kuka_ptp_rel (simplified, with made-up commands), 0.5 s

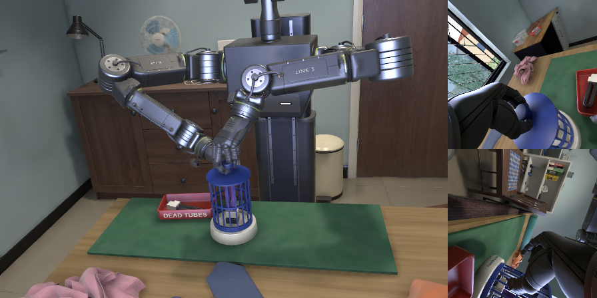R joints 104 48 -138 133 135 22 -128, 423 -40 868, 80 37 -47, -42 91 0, 30, tips 12 10 104, 13 68 105, 5 36 62, -9 34 55, -18 33 50. L joints 104 28 -99 107 70 -61 59, 520 -7 965, 0 -1 -100, -88 48 -1, 16, tips 12 -25 103, 20 -54 105, 5 -54 105, -8 -36 47, -18 -35 43. Torso joints 641. Camera 1291 283 1357, -86 -33 -39, -32 94 -9

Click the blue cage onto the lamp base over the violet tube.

R: PTP_REL {A1 0.10, A2 -0.01, A3 -0.27, A4 0.35, A5 0.10, A6 0.40, A7 -0.31}
R: GRIP(30.4)
L: PTP_REL {A1 0.67, A2 0.22, A3 0.67, A4 0.35, A5 0.81, A6 -0.72, A7 -0.23}
L: GRIP(1.5)
